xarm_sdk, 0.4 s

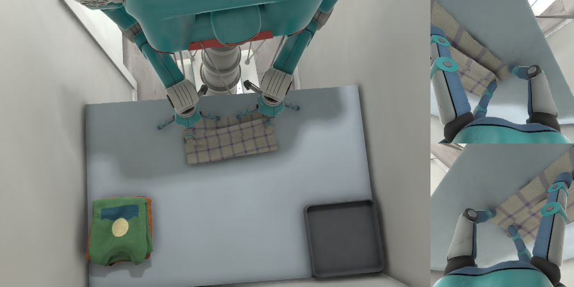R 262 -148 822, 18 0 -98, 98 0 18, 32, tips 0 -23 123, 93 0 112, 0 23 123, -96 0 108. L 269 107 822, 18 0 -98, -98 1 -18, 32, tips 0 23 123, 96 0 109, 0 -23 123, -97 0 108. Base. Camera 482 -100 1932, -13 2 -99, 16 99 0
right.set_servo_cartesian([261.7, -147.7, 821.8, 169.8, 0.2, 90.1])
right.set_gripper_position(217)
right.move_thumb(0.0, -22.6, 123.0)
right.move_index(92.6, 0.0, 111.7)
right.move_middle(0.0, 23.0, 123.0)
right.move_ring(-96.3, 0.0, 108.2)
left.set_servo_cartesian([268.7, 106.9, 821.5, -169.6, 0.3, -90.6])
left.set_gripper_position(216)
left.move_thumb(0.0, 22.8, 123.2)
left.move_index(96.1, 0.0, 108.6)
left.move_middle(0.0, -22.7, 123.0)
left.move_ring(-96.6, 0.0, 108.2)
base.move(0.0, 0.0, 0.0)

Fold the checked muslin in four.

right.set_servo_cartesian([232.6, -148.1, 822.7, 168.8, 0.4, 90.1])
right.set_gripper_position(219)
right.move_thumb(0.0, -23.4, 122.8)
right.move_index(96.1, 0.0, 108.1)
right.move_middle(0.0, 22.9, 123.0)
right.move_ring(-95.7, 0.0, 108.9)
left.set_servo_cartesian([240.8, 106.8, 822.6, -168.7, 0.2, -90.6])
left.set_gripper_position(217)
left.move_thumb(0.0, 23.2, 123.3)
left.move_index(96.7, 0.0, 108.7)
left.move_middle(0.0, -22.9, 123.3)
left.move_ring(-95.9, 0.0, 108.7)
